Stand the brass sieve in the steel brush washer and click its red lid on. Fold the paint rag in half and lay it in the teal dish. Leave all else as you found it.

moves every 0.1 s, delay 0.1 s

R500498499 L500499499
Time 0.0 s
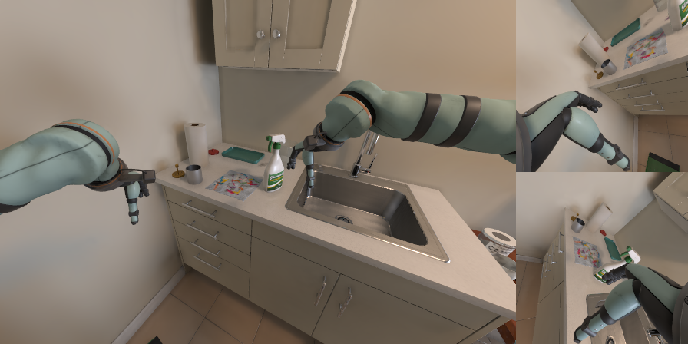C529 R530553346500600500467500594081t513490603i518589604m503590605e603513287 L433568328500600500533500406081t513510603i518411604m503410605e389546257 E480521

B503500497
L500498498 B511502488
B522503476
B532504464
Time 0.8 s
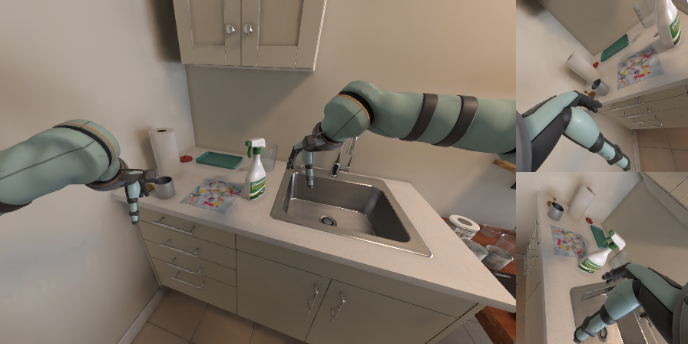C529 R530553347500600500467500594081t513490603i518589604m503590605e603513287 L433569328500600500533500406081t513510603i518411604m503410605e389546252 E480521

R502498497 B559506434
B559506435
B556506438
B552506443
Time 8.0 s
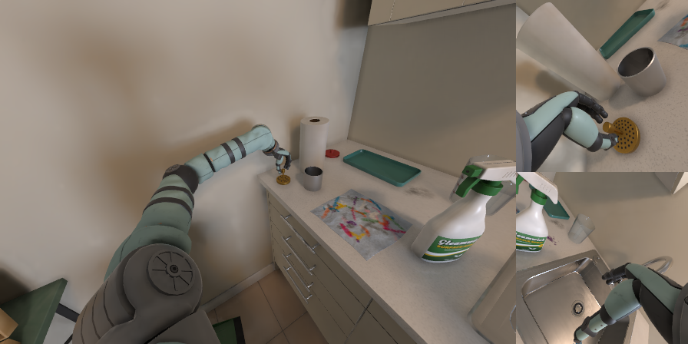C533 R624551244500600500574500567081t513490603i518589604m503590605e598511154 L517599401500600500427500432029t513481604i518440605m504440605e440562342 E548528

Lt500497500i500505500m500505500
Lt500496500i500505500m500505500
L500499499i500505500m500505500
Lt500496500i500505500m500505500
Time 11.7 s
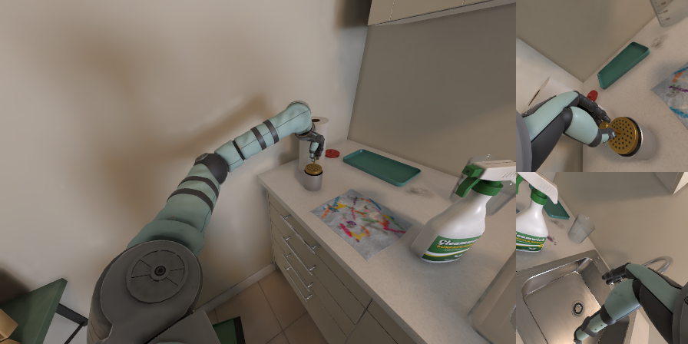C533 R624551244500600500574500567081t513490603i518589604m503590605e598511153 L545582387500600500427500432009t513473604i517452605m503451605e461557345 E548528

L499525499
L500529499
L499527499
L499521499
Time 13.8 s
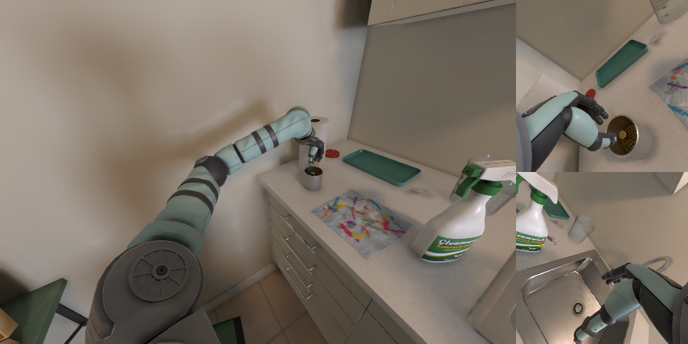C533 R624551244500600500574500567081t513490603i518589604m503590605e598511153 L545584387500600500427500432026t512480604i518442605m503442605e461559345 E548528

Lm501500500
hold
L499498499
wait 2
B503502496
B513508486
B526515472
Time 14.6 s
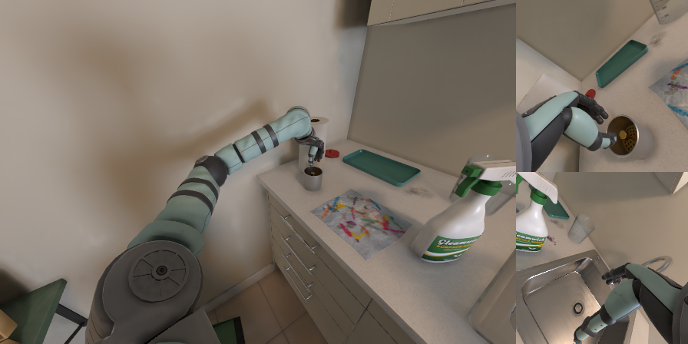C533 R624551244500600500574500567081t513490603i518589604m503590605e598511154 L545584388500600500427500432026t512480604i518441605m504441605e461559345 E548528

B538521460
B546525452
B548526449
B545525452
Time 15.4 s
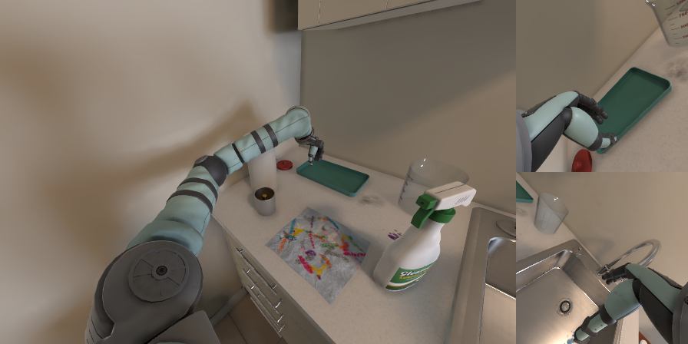C534 R624551243500600499574501567081t513490603i518589604m503590605e597511150 L544584386500600500427500432026t512480604i518441605m504441605e459558343 E548528

hold
hold
hold
hold
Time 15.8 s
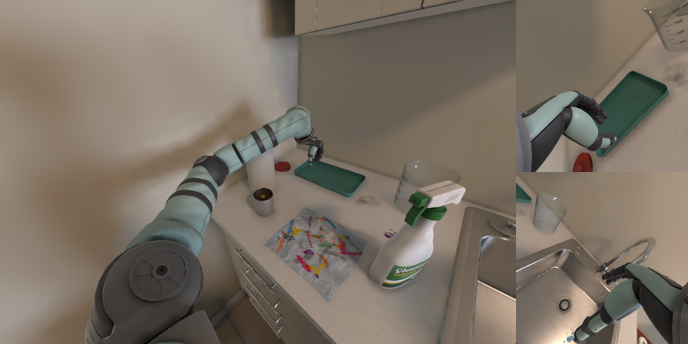C533 R624550244500600500574500567081t513490603i518589604m503590605e598511154 L545583388500600501427501432026t512480604i518441605m504441605e461559346 E548528

L500500501
hold
hold
hold
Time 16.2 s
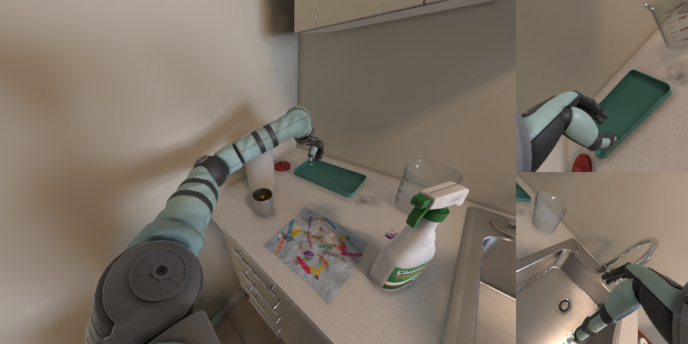C533 R624551244500600500574500567081t513490603i518589604m503590605e598511153 L544584387500600500427500432026t512480604i518441605m504441605e460559344 E548528

L492489501500498500500t500502500i500498500m500498500
L485479504500496500500t500508500i500492500m500492500
L478469505500495500500t500513500i500487500m500487500
L474462504500495500500t500513500i500487500m500487500
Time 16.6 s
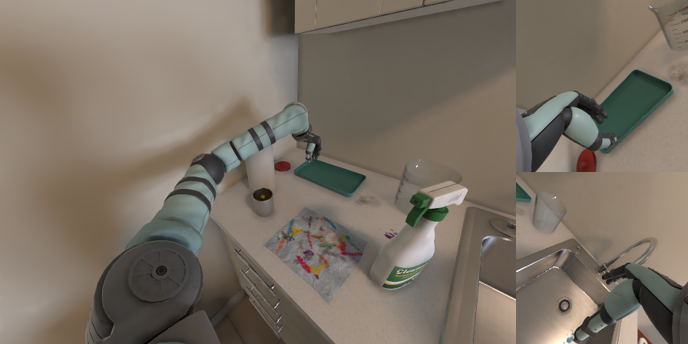C533 R624551244500600500574500567081t513490603i518589604m503590605e598511154 L541580388500600500429500430030t512482604i518439605m504439605e458557345 E548528

L473457504500495500500
L473457505500496500500
L472460506
L469463508
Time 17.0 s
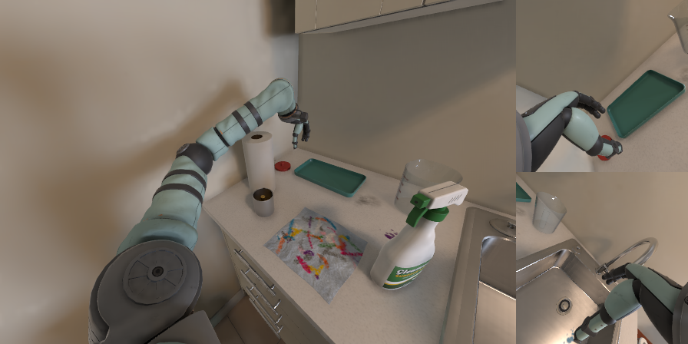C533 R624551244500600500574500567081t513490603i518589604m503590605e598511154 L529560391501600500434501425055t512494604i518427605m504427605e451546344 E548528

L464468510500503500500
L460474511500505500500
L458481512500505501500
L460488512500506501500
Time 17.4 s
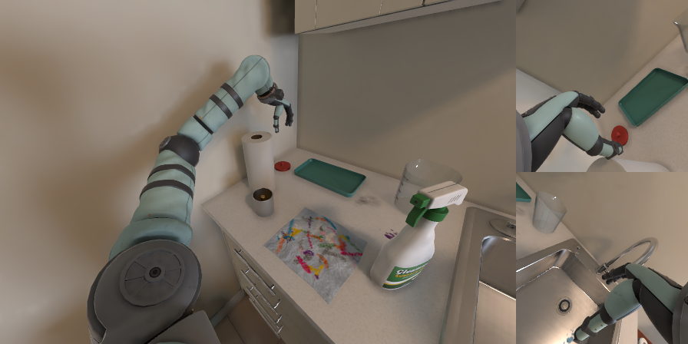C533 R624551244500600500574500567081t513490603i518589604m503590605e598511153 L512548396501600500431501428055t512494604i518427605m504427605e443541342 E548528

L469498509500505500500
L480505505500504500500
L491504502
hold
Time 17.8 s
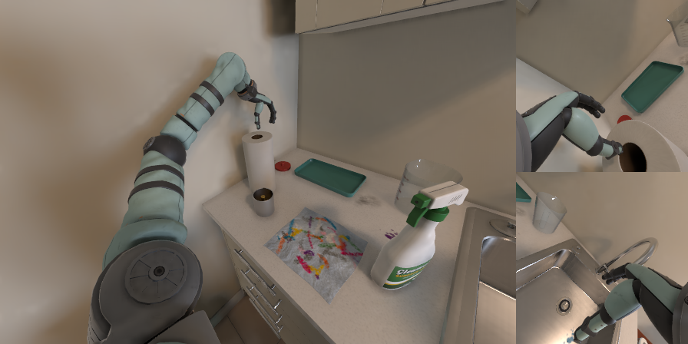C533 R624551244500600500574500567081t513490603i518589604m503590605e598511154 L501548400500600500426500433055t512494604i518427605m504427605e438541340 E548528

hold
hold
L499498498
hold
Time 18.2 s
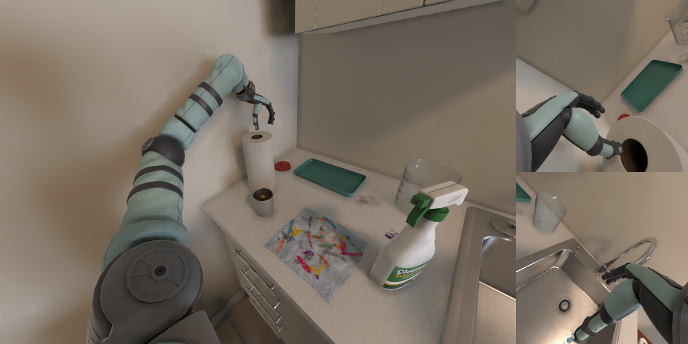C533 R624551244500600500574500567081t513490603i518589604m503590605e598511154 L501548400500600500426500433055t512494604i518427605m504427605e438541340 E548528

L499504498
L500513496
L500518496
L499518497
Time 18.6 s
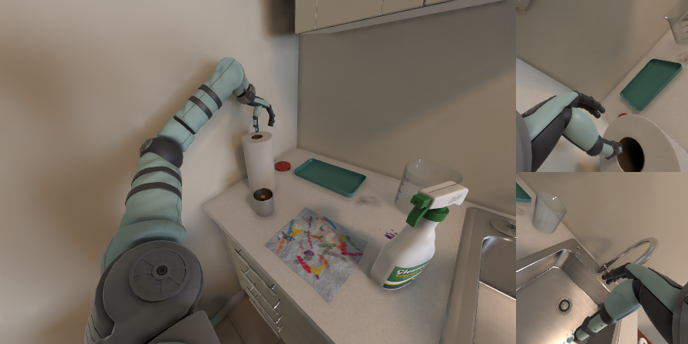C533 R624551244500600500574500567081t513490603i518589604m503590605e598511154 L501551400500600500426500433055t512494604i518427605m504427605e436541340 E548528

L499515497
L500513498
L500509499
L499504498
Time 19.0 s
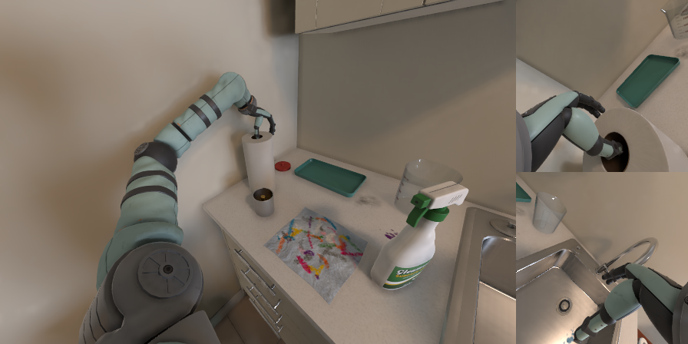C533 R624551244500600500574500567081t513490603i518589604m503590605e598511154 L501560399500600500426500433055t512494604i518427605m504427605e433544339 E548528

hold
hold
L500498499
hold
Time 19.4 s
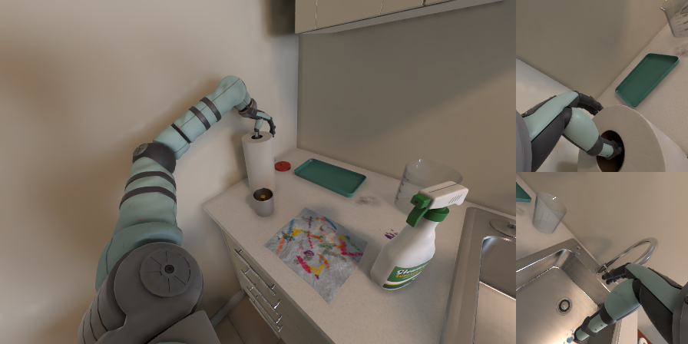C533 R624551244500600500574500567081t513490603i518589604m503590605e598511154 L501560399500600500426500433055t512494604i518427605m504427605e432544339 E548528

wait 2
Lt500496500i500503500m500503500
Lt500494500i500506500m500505500
hold
Lt500495500i500505500m500505500
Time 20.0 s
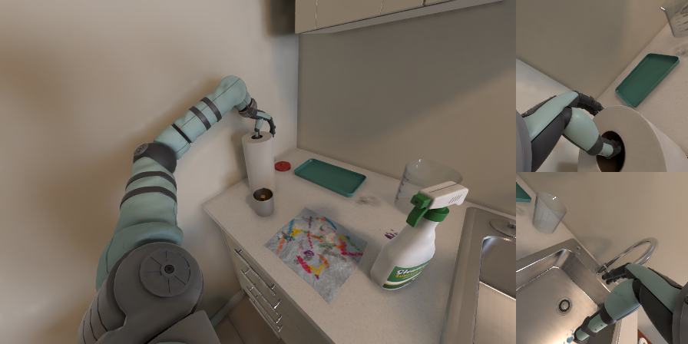C533 R624551244500600500574500567081t513490603i518589604m503590605e598511154 L501560399500600500426500433048t512491604i518430605m504430605e432544339 E548528

Lt500496500i500505500m500505500
Lt500496500i500505500m500505500
Lt500496500i500505500m500505500
Lt500496500i500505500m500505500
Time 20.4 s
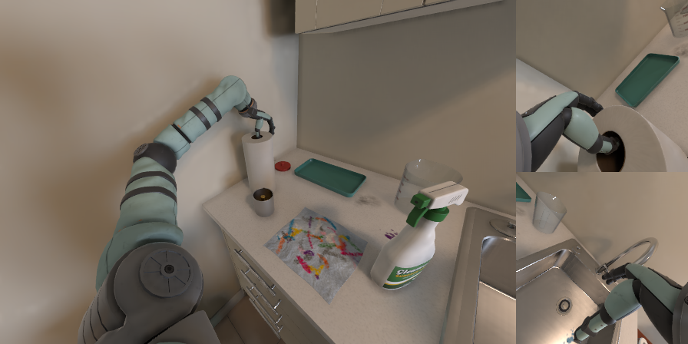C533 R624551244500600500574500567081t513490603i518589604m503590605e598511154 L501560399500600500426500433038t513486604i518436605m504435605e432544339 E548528

Lt500496500i500505500m500505500
Lt500496500i500505500m500505500
Lt500496500i500499500m500505500
Lt501495499i500503499m500501499
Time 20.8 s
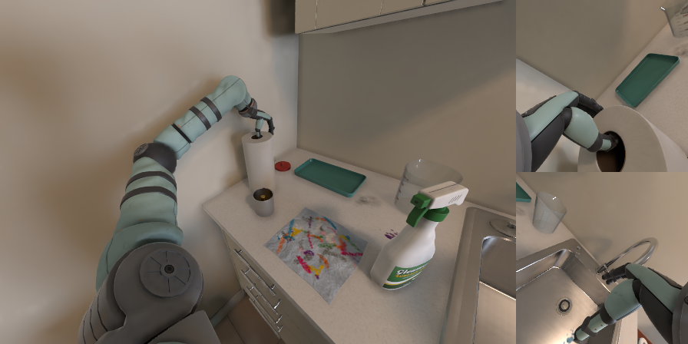C533 R624551244500600500574500567081t513490603i518589604m503590605e598511154 L501560399500600500426500433031t512483605i518440605m504440605e432544339 E548528

Lt501489498i500506499m500502499
Lt501486497i500509498m500503499
Lt501490498i500506499m500503499
Lt501488498i499508499m500505499
hold
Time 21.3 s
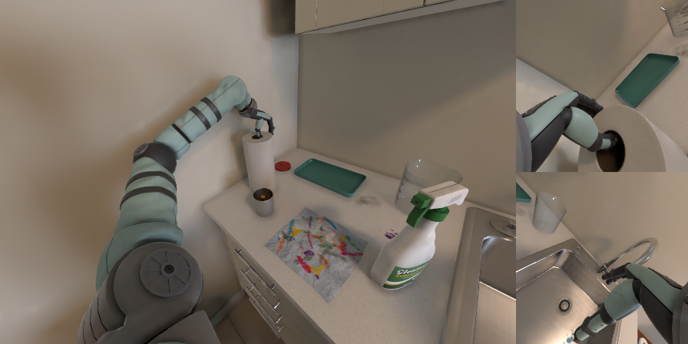C533 R624551244500600500574500567081t513490603i518589604m503590605e598511154 L501560399500600500426500433028t513481604i518441605m504440605e432544339 E548528

Li499508498m500505499
Lt501487497i500508498
Li500508498
hold
L500495498t501487497i500508498
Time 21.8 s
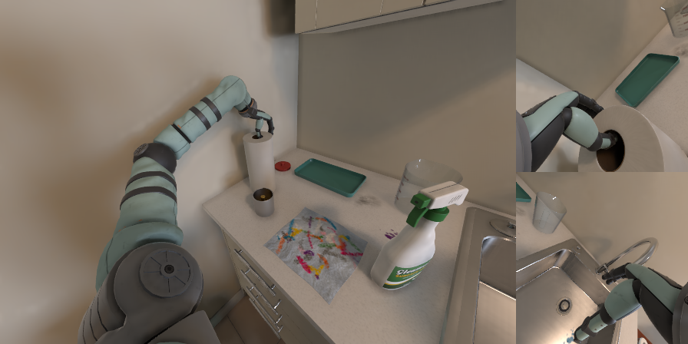C533 R624551244500600500574500567081t513490603i518589604m503590605e598511154 L501560399500600500426500433027t513481604i518442605m504441605e432544339 E548528

L502490497t501486497m500505499
L510489494t501485496i500510497m500506498
L520493490
L529496486t501484496i499510498m500506498
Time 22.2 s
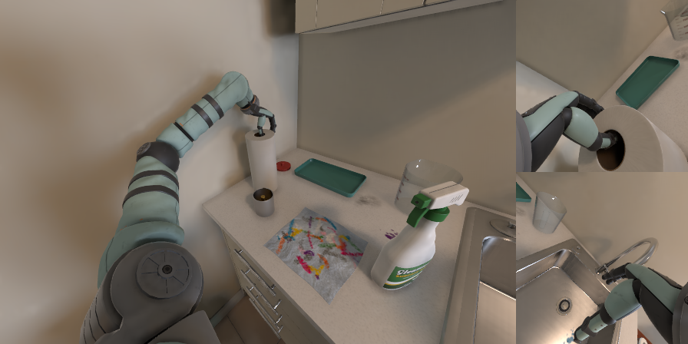C533 R624551244500600500574500567081t513490603i518589604m503590605e598511153 L504558398500600500426500433026t513481604i518443605m504442605e434543339 E548528

L534497484t501483496i499510498
L536497483
L537497483
L537498482
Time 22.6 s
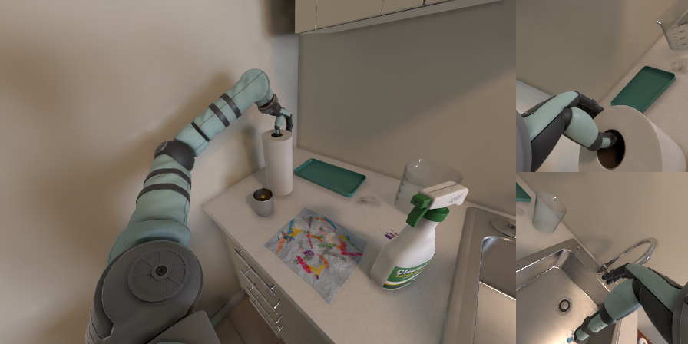C533 R624551244500600500574500567081t513490603i518589604m503590605e598511153 L521558391500600500426500433025t513480604i518443605m503442605e445545343 E548528

L537498482
L535498484
L533498485
L526499487
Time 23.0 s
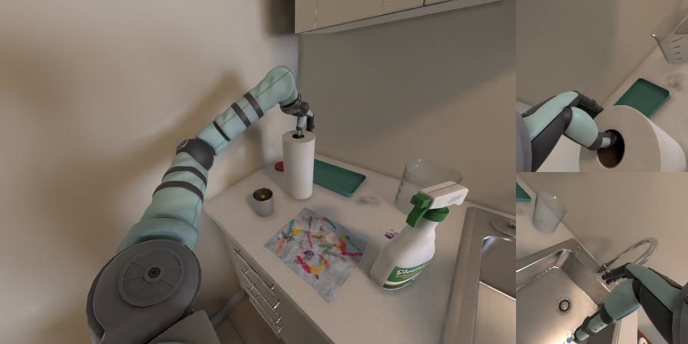C533 R624551244500600500574500567081t513490603i518589604m503590605e598511153 L535558385500600500426500433024t513480604i518443605m503442605e454546344 E548528

L517502491
L509505495
L503506497
L499504498
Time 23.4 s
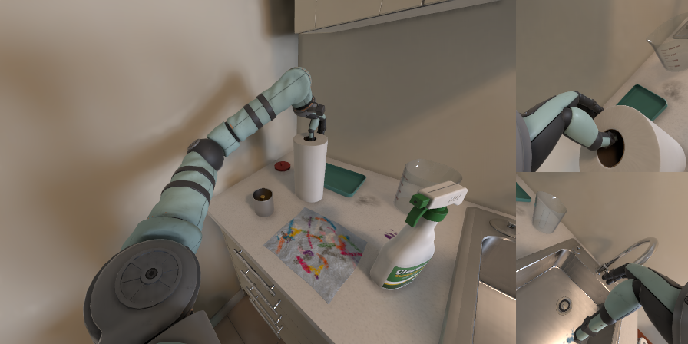C533 R624551244500600500574500567081t513490603i518589604m503590605e598511153 L542560382500600500426500433024t513479604i518443605m503442605e461547345 E548528

L498501499
hold
hold
hold
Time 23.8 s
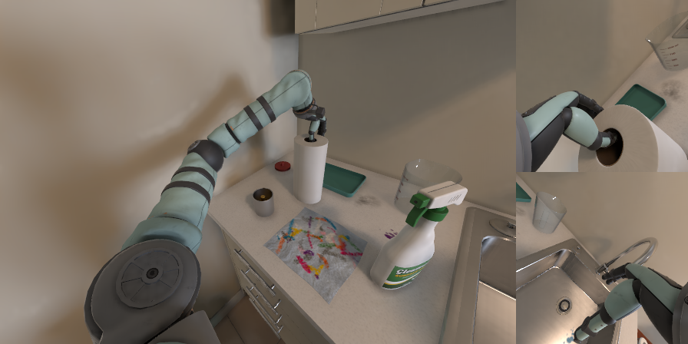C533 R624551244500600500574500567081t513490603i518589604m503590605e598511154 L542561382500600500426500433024t513479604i518443605m503442605e461548345 E548528

L500500500t500492498i500505499m500503499
Lt500499500i500500501m500500501
L499500499t500501500i500499500m500499500
Lt500502500i500498500m500498500
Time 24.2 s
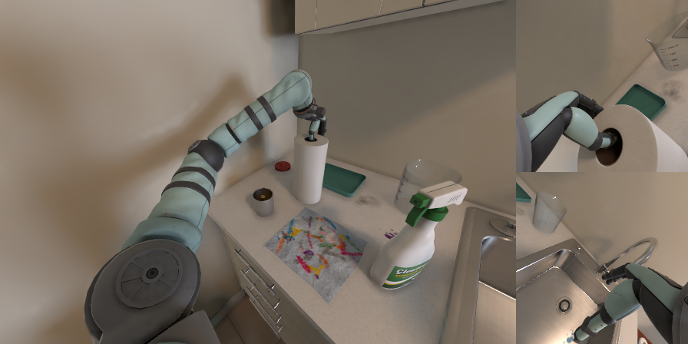C533 R624551244500600500574500567081t513490603i518589604m503590605e598511154 L542561382500600500426500433026t513480605i518442606m503442605e461548345 E548528

Lt500502500i500498499m500497499
Lt500502500i500497500m500497500
Lt500508500i500492500m500492500
Lt500510499i500491500m500492500
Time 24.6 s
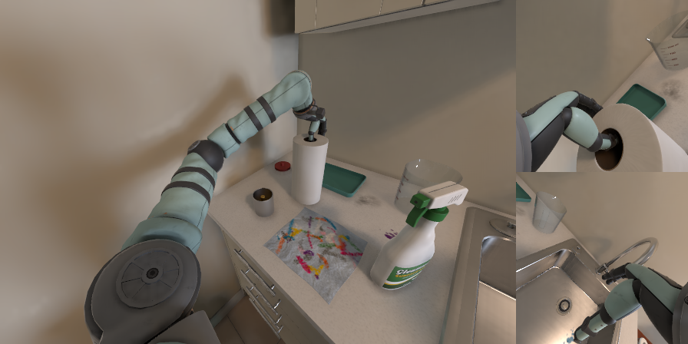C533 R624551244500600500574500567081t513490603i518589604m503590605e598511154 L542561382500600500426500433031t513483605i518440605m503439605e461548345 E548528

Lt500510499
Lm500497500
Lt500501500
Lt500498501
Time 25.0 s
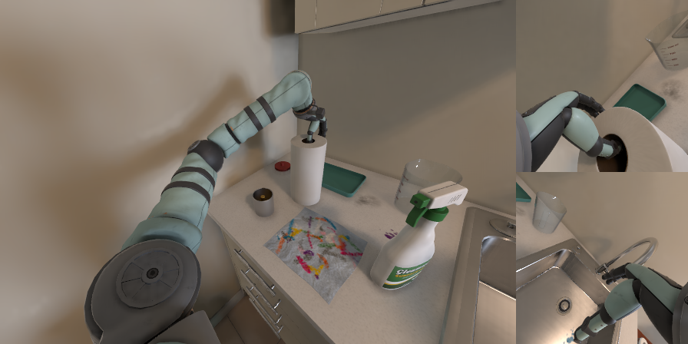C533 R624551244500600500574500567081t513490603i518589604m503590605e598511154 L542561382500600500426500433049t512493604i518431605m503432605e461548345 E548528

Lt500497501
hold
hold
L499484499
L499471500
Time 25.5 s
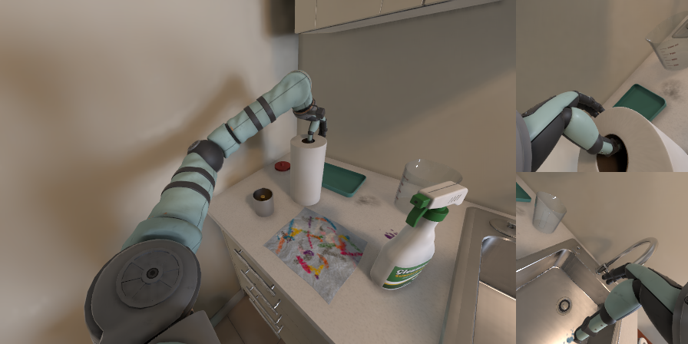C533 R624551244500600500574500567081t513490603i518589604m503590605e598511153 L542560382500600500426500433047t512491605i518431605m503432605e461546345 E548528

L500468499
L500471499
L499482499
L499493499
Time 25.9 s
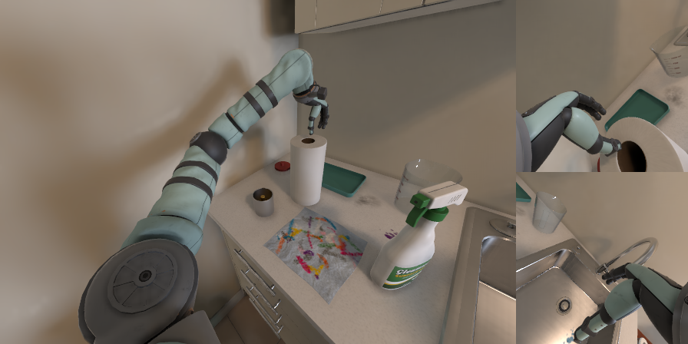C533 R624551244500600500574500567081t513490603i518589604m503590605e598511154 L542548382500600500426500433046t512490605i518431605m503432605e465541344 E548528

hold
hold
hold
hold
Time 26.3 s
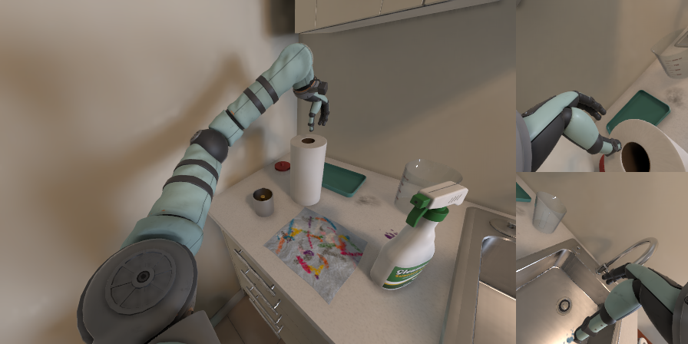C533 R624551244500600500574500567081t513490603i518589604m503590605e598511153 L542547382500600500426500433046t512490605i518431605m503432605e465541344 E548528

L494498511500499500500
L488498526501498500500t500496500i500503500m500501500
L484501537501498499500t500499500i500502500m500502500
L481506544502497499500t500498500i500502500m500501500
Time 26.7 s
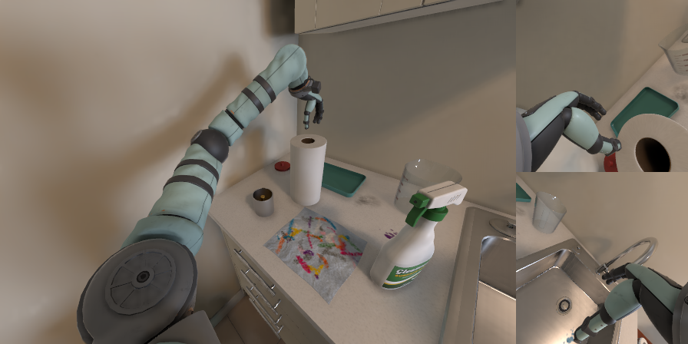C533 R624551244500600500574500567081t513490603i518589604m503590605e598511154 L539547390500600500427501432045t512489605i518432605m503432605e465541344 E548528

L481515545502495499500t501492499i500506500m500504500
L482522542502494499500t500498500i500502500m500501500
L483529539502493499500t501492499i500506499m500503500
L483534536502492499500t500502500i500498500m500500501
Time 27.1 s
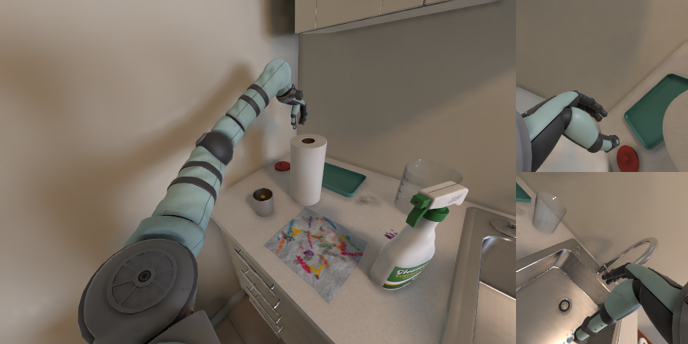C533 R624551244500600500574500567081t513490603i518589604m503590605e598511153 L532555409502600502432503427037t513485604i518436605m503435605e468543344 E548528

L483537532503490499500
L484540528503489499500m500499500
L484544524502488499500
L484546519502486499500
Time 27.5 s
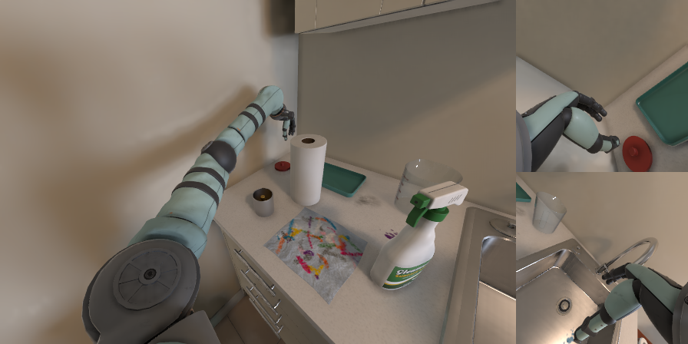C533 R624551244500600500574500567081t513490603i518589604m503590605e598511153 L525573423503600504444505418039t513486604i518435605m503435606e469549345 E548528

L486547513502485499500t500501500
L490547507502485499500
L494539502502488499500
L497528500501491500500
